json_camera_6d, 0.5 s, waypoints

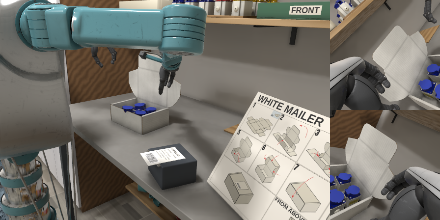R -4 -86 1023, -21 81 55, 31 -48 82, 52, tips 15 14 124, 21 80 125, 4 81 125. L -261 -211 1219, 24 88 41, -93 33 -18, 35, tips 15 -22 124, 21 -72 125, 4 -72 125. Base. Camera 1269, 2 -94 -33
{"right": {"position": [-0.004, -0.086, 1.023], "rotation": [-0.926, -0.346, 0.150, 0.311, -0.478, 0.821], "gripper": 0.052, "thumb": [0.015, 0.014, 0.124], "index": [0.021, 0.080, 0.125], "middle": [0.004, 0.081, 0.125]}, "left": {"position": [-0.261, -0.211, 1.219], "rotation": [0.292, 0.332, -0.897, -0.926, 0.334, -0.178], "gripper": 0.035, "thumb": [0.015, -0.022, 0.124], "index": [0.021, -0.072, 0.125], "middle": [0.004, -0.072, 0.125]}, "base": [0.000, 0.000, 0.000]}

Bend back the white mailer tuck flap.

{"right": {"position": [0.055, -0.118, 1.062], "rotation": [-0.580, -0.751, 0.316, 0.733, -0.311, 0.605], "gripper": 0.056, "thumb": [0.015, 0.011, 0.124], "index": [0.021, 0.082, 0.125], "middle": [0.004, 0.083, 0.125]}, "left": {"position": [-0.147, -0.278, 1.174], "rotation": [0.546, 0.285, -0.788, -0.784, 0.505, -0.360], "gripper": 0.036, "thumb": [0.016, -0.022, 0.124], "index": [0.021, -0.072, 0.125], "middle": [0.004, -0.072, 0.125]}, "base": [0.000, 0.000, 0.000]}
